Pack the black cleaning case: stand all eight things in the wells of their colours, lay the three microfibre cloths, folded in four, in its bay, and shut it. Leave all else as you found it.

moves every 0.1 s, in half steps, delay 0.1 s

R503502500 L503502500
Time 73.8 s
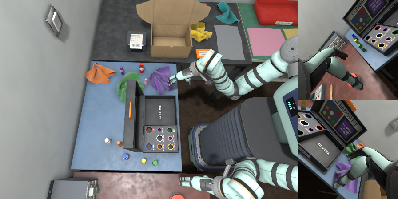C567 R539681344500600500400500500081t513490603i518589604m503590605e612691339 L544676235500600500600500500081t513510603i518411604m503410605e611689245

Le496500490
Le495504473
Le495504468
R501500499
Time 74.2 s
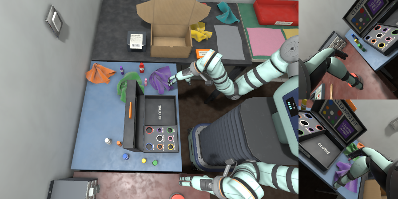C567 R539681344500600500400500500081t513490603i518589604m503590605e612691338 L544676235500600500600500500081t513510603i518411604m503410605e611690242

hold
hold
hold
B506497500
B518490500
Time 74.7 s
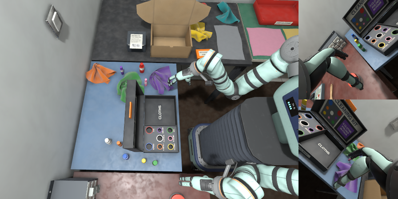C567 R539681343500600500400500500081t513490603i518589604m503590605e611691338 L544676235500600500600500500081t513510603i518411604m503410605e611690240

B530483500
B540478500
B547475500
B549474501
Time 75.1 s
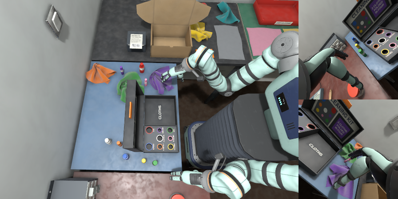C567 R528681350500600500400500500081t513490603i518589604m503590605e599691345 L532676241500600500600500500081t513510603i518411604m503410605e599690246

B546475501
B540478500
B531484500
B519491500
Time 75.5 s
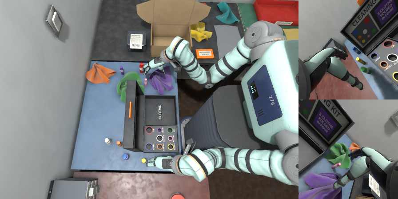C567 R507682360501600500400501500081t513490603i518589604m503590605e579691356 L513677251501600500600499501081t513510603i518411604m503410605e579690258

hold
hold
hold
hold
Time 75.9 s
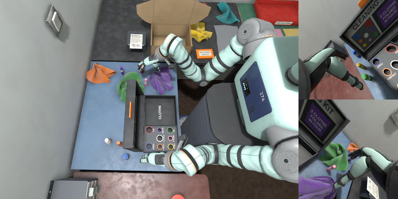C567 R502681363500600500400500500081t513490603i518589604m503590605e574691358 L507676255500600500600500501081t513510603i518411604m503410605e574690260

hold
hold
hold
hold
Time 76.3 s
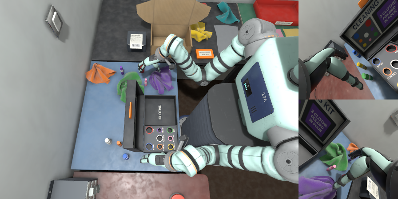C567 R501681363500600500400500500081t513490603i518589604m503590605e574691358 L506677255501600500600499500081t513510603i518411604m503410605e574690260

L504504498t500499500i500501500m500502500
L503512497t500493501i500507501m500507500e504506476
L501522496t500489501i500512501m500512500e510510455
L501530496t500485501i500514501m500512500e517512442
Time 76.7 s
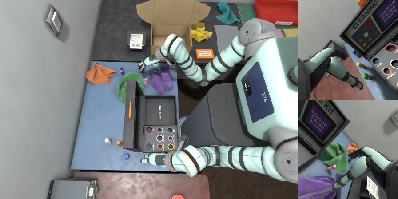C567 R502681363500600500400500500081t513490603i518589604m503590605e574691358 L507677254500600500600500501081t513509604i518413605m503413605e575691257

L503536494t500487500i500512500m500512500e521512432
L504540493t500488500i500511500m500512500e525510427
L504542493t500496500i500502500m500502500e527504431
L504542493t501482498i500511499m500507499e527500437
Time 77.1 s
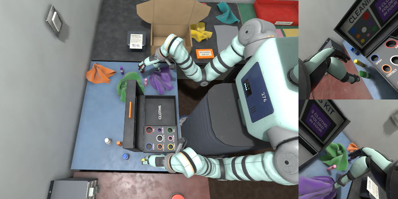C567 R502681363500600500400500500081t513490603i518589604m503590605e574691358 L507684253501600499600500501055t513494605i518428606m504426605e580694243

L504538496t500496500i500504500m500504500e523502456
L504532496t500490499i500507499m500505499
L503524497t499504500i500499500m500502500
L501514499
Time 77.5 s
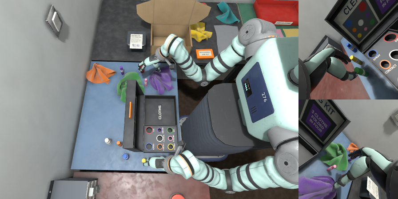C567 R502681363500600500400500500081t513490603i518589604m503590605e574691358 L507693252500600500600500501036t513483604i518436605m504433605e586694233

hold
hold
hold
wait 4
L504502501
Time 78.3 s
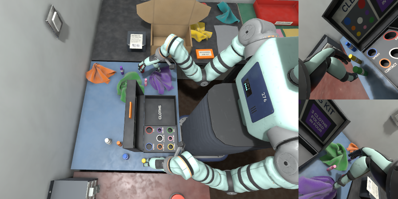C567 R502681363500600500400500500081t513490603i518589604m503590605e574691358 L507695251500600500600500501040t512487604i518435605m504434605e587694232

hold
L501502501
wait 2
L503504500
L503508500
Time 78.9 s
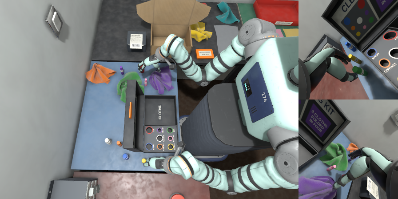C567 R502681363500600500400500500081t513490603i518589604m503590605e574691358 L507695252500600500600500501040t512487604i518435605m504434605e587694232

L501514501
L500520500
L500526500
L503530500
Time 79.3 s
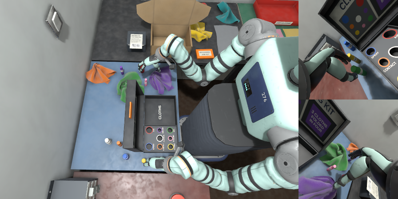C567 R502681363500600500400500500081t513490603i518589604m503590605e574691358 L507698252500600500600500500040t512487604i518435605m504434605e589694231

L503526500
L501522501
L501516501
L501510499
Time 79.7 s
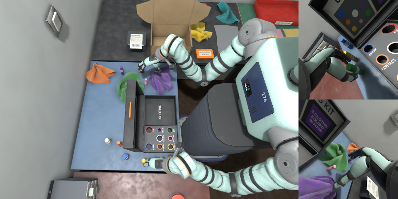C567 R502681363500600500400500500081t513490603i518589604m503590605e574691358 L507703252500600500600500500040t512487604i518435605m504434605e592695229

hold
L501502501
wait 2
Lt500498500i500502500m500502500
Lt500495500i500505500m500504500
hold
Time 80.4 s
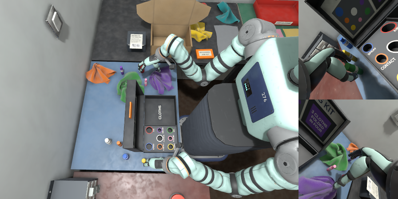C567 R502681363500600500400500500081t513490603i518589604m503590605e574691358 L507704252500600500600500501039t512486604i518435605m504434605e592695229

Li500505500m500504500
Lt500497500i500504500m500504500
Lt500497500i500504500m500504500
Li500504500m500504500
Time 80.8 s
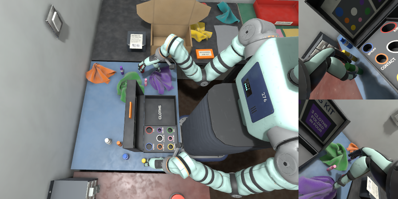C567 R502681363500600500400500500081t513490603i518589604m503590605e574691358 L507704252500600500600500501029t513482604i518441605m504439605e592695229

Lt500497500i500504500m500504500
Lt500497500i500504500m500504500
Lt500497500i500504500m500504500
Lt500497500i500504500m500504500
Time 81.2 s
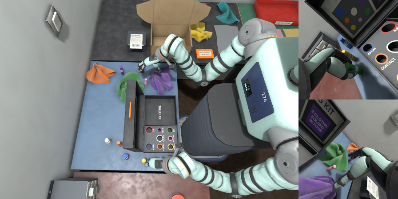C567 R502681363500600500400500500081t513490603i518589604m503590605e574691358 L507704252500600500600500501023t513479604i518445605m504443605e592695229

Lt500501500m500504500
Li500499500m500504500
Li500499500m500504500
Lm500504500
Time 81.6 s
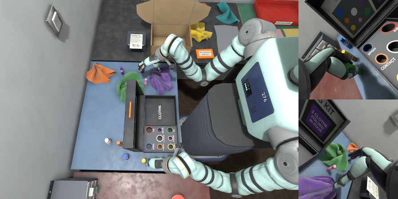C567 R502681363500600500400500500081t513490603i518589604m503590605e574691358 L507704252500600500600500501018t513479604i518448606m504448605e592695229

Lt500496499i500503499m500500499
Lt501490498i500507498m500500499
Lt501487497i500509498m500501499
Lm500503499
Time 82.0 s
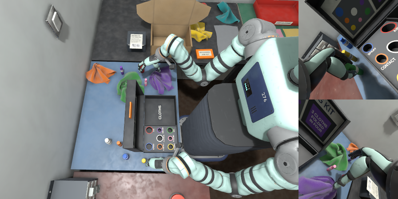C567 R502681363500600500400500500081t513490603i518589604m503590605e574691358 L507704252500600500600500501018t513479604i518448605m504450605e592695229

Li499507498m500504499
hold
hold
L503496500
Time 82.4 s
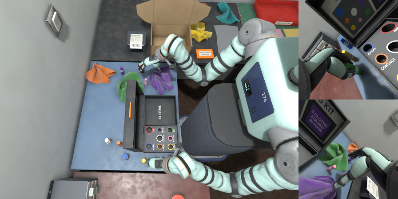C567 R502681363500600500400500500081t513490603i518589604m503590605e574691358 L507704252500600500600500501015t513477604i518450605m503450605e592695229

L503486500
L501470501
L501456501
L503446503
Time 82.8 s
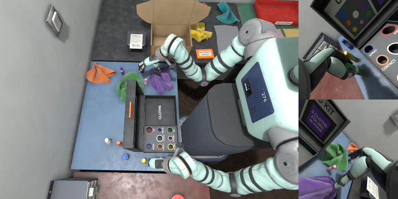C567 R502681363500600500400500500081t513490603i518589604m503590605e574691358 L507701252500600500600500500015t513477604i518450605m503450605e590695230

L507446510t501489497i500507497e465494522
L515458528t501487497i500508497m500504498e472492509
L524472545t501486496i500509497m500505498e480496509
L533488562t501485496i499510497e490500510
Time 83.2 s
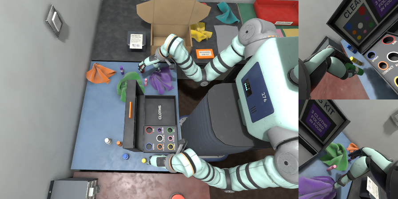C567 R502681363500600500400500500081t513490603i518589604m503590605e574691358 L509689255500600500600500500014t513477604i518450605m503450605e584694233

L540498574e495500509
L541502578e493502516
L543504580e489500517
L543504580e482498516
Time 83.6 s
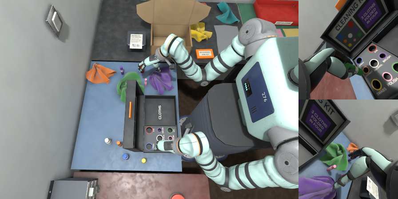C567 R502681363500600500400500500081t513490603i518589604m503590605e574691358 L517688270500600500600500501014t512476604i518450605m503450605e583694236

L543504577e481496520
L535508567e491500527
L528514552e502504530
L521520533
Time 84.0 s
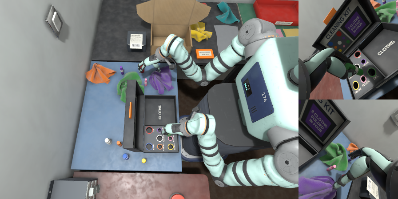C567 R502681363500600500400500500081t513490603i518589604m503590605e574691358 L524688285500600499600500501014t512476604i518450605m503450605e580693240

L510522515
L503520503t501488497i500509497
L501514499t500491497i500507497m501504498
hold
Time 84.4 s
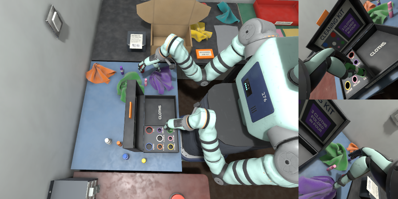C567 R502681363500600500400500500081t513490603i518589604m503590605e574691358 L527692291500600500600500501014t512476604i518450605m503450605e581693240

Lt500490498
Li499506498m500503499
hold
hold
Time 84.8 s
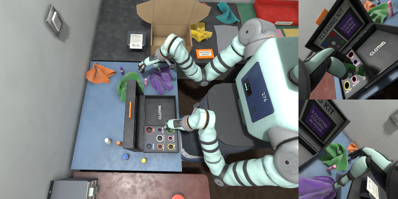C567 R502681363500600500400500500081t513490603i518589604m503590605e574691358 L527693291500600500600500501014t512477604i518451605m504450605e581693239

hold
L501504501
L501506501
L501510499t502490497
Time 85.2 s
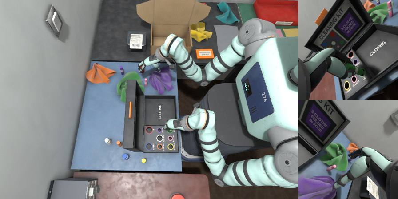C567 R502681363500600500400500500081t513490603i518589604m503590605e574691358 L527693291500600500600500501014t512477604i518450605m503450605e581693239

L501514499
L503516500
L503518500
L501518499
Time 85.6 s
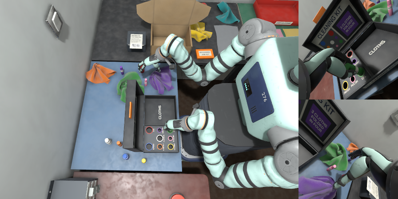C567 R502681363500600500400500500081t513490603i518589604m503590605e574691358 L527695291500600500600500501014t512477604i518450605m503450605e581693236

L500518500
L501518501
L503518500
L501518499
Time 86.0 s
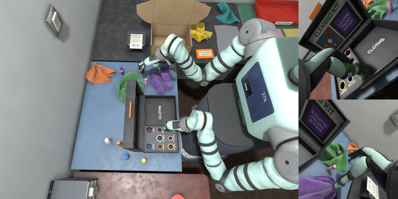C567 R502681363500600500400500500081t513490603i518589604m503590605e574691358 L527700291500600500600500501014t512477604i518450605m503450605e581692233

L501514499e493494485
L503510500e493494490
L501506501e497498497
Le497500500
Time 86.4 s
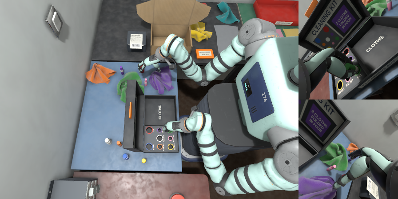C567 R502681363500600500400500500081t513490603i518589604m503590605e574691358 L527703291500600500600500500014t512477604i518450605m503450605e580691230

hold
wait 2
Lt501495499i500503499m500502499
Lt499500500i500501500m500501500
Lt500501500i500499500m500499500
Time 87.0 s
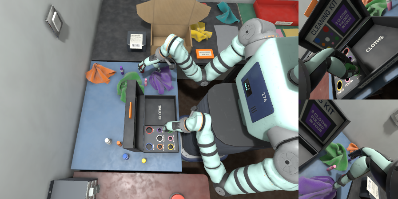C567 R502681363500600500400500500081t513490603i518589604m503590605e574691358 L527703291500600500600500500014t512477604i518450605m503450605e580691230

Lt500501500i500498500m500498500
Lt500502500i500497500m500497500
Lt500503500i500497500m500497500
Lt500508500i500490500m500489500
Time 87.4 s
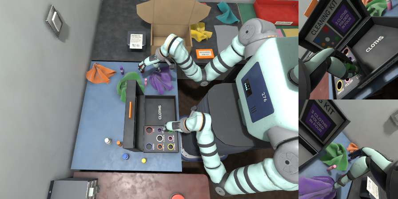C567 R502681363500600500400500500081t513490603i518589604m503590605e574691358 L527703291500600500600500500018t512479604i518448605m503448605e580691230

Li500489500m500489500
Lt501505500
hold
Lm500498500
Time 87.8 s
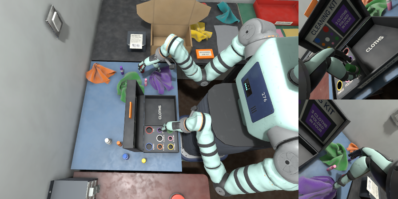C567 R502681363500600500400500500081t513490603i518589604m503590605e574691358 L527703291500600500600500500034t512485604i518439605m503438605e580691230

hold
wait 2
L501496499
L501488499
L501474499
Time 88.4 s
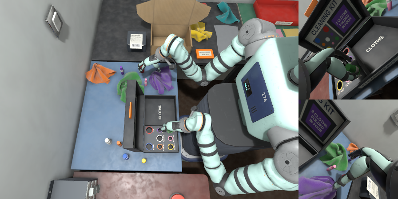C567 R502681363500600500400500500081t513490603i518589604m503590605e574691358 L527702291500600500600500500038t513486604i518436605m503435605e580691231

L498464496
L491462483
L482466469
L469480451
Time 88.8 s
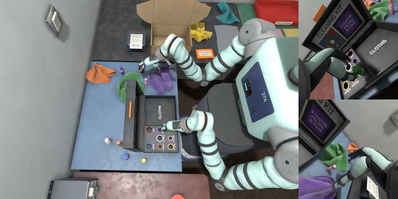C567 R502681363500600500400500500081t513490603i518589604m503590605e574691358 L526695290500600500600500500038t513486604i518436605m503435605e580692235

L459490436e479478444
L457494429
L456496427
L455496429
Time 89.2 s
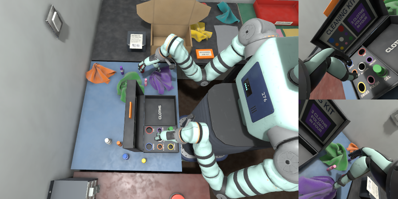C567 R502681363500600500400500500081t513490603i518589604m503590605e574691358 L519691278500600500600500500038t513486604i518436605m503435605e577688225

L456496430
L456500442
L456504453
L455508466
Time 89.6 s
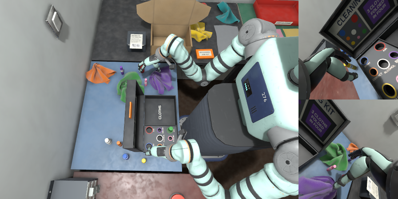C567 R502681363500600500400500500081t513490603i518589604m503590605e574691358 L508690261501600500600499500038t513486604i518436605m503435605e576683214

L456512477
L461512485
L467510491
L477508495
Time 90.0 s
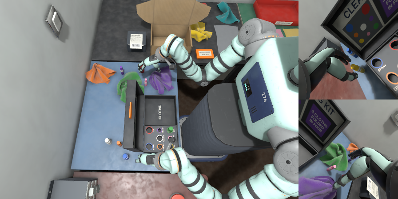C567 R502681363500600500400500500081t513490603i518589604m503590605e574691358 L498693255501600500600499500038t513486604i518436605m503435605e573680211

L489504497500500503500
L497502500
L501502501
hold
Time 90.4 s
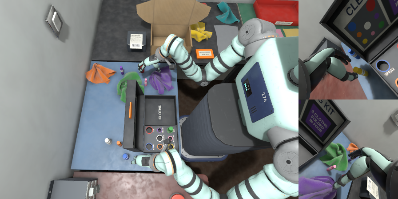C567 R502681363500600500400500500081t513490603i518589604m503590605e574691358 L494693254500600500600500500038t513486604i518436605m503435605e571679211

hold
L501504501
L503508500
L503514500
L501520501
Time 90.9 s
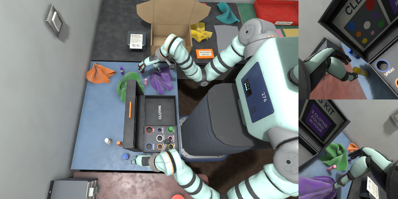C567 R502681363500600500400500500081t513490603i518589604m503590605e574691358 L494694254500600500600500500038t513486604i518436605m503435605e572679211

L501526501
L503530500
L503528500
L503522500
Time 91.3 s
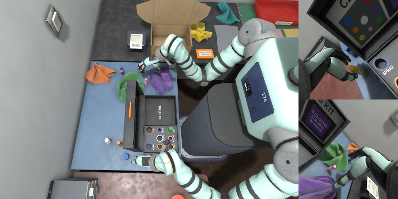C567 R502681363500600500400500500081t513490603i518589604m503590605e574691358 L494700254500600500600500500038t513486604i518436605m503435605e574680211

L503516500
L501510501
hold
hold
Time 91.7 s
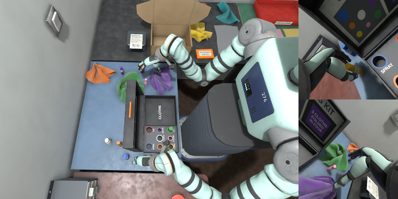C567 R502681363500600500400500500081t513490603i518589604m503590605e574691358 L494703254500600500600500500038t513486604i518436605m503435605e575681212

hold
L503502500t500494500i500505500m500505500
hold
Li500505500m500505500
Lt500495500i500505500m500505500
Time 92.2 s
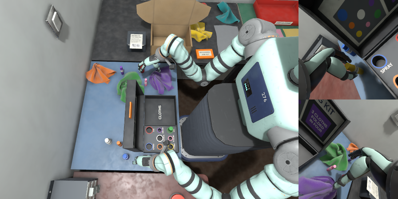C567 R502681363500600500400500500081t513490603i518589604m503590605e574691358 L494703254500600500600500500030t513482605i518440605m503439605e575681212

Lt500496500i500505500m500505500
Lt500496500i500505500m500505500
Lt500496500i500505500m500505500
Lt500496500i500505500m500505500
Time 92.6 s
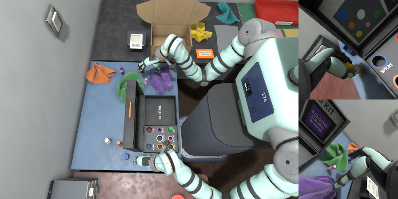C567 R502681363500600500400500500081t513490603i518589604m503590605e574691358 L494703254500600500600500500021t513478605i518445605m503444605e575681212

Lt500496500i500505500m500505500
Lt500501500i499500500m500505500
Lm500505500
Lt500494498i499504498m500501499
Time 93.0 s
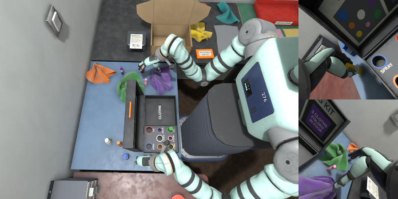C567 R502681363500600500400500500081t513490603i518589604m503590605e574691358 L494703254500600500600500500016t513477605i518448606m503450606e575681212

Lt501486497i500509498m500501499
Li500508498
Lt501487497i500508498m501503499
L501502501t500493498i499506498m501502499
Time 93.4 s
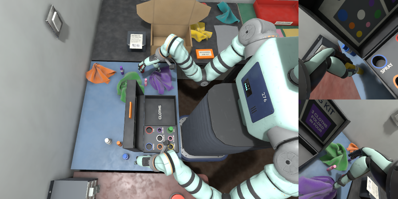C567 R502681363500600500400500500081t513490603i518589604m503590605e574691358 L494703254500600500600500500013t513475605i518449606m503450605e575681212

hold
Lm500502499
hold
L501498501
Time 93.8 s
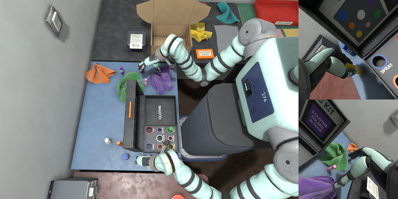C567 R502681363500600500400500500081t513490603i518589604m503590605e574691358 L494703254500600500600500500014t513476605i517449605m504450605e575681212

L503494500t501492498
L503482500t501492498
L501468501t501491498
L501456501t501490497i500507498m500502499
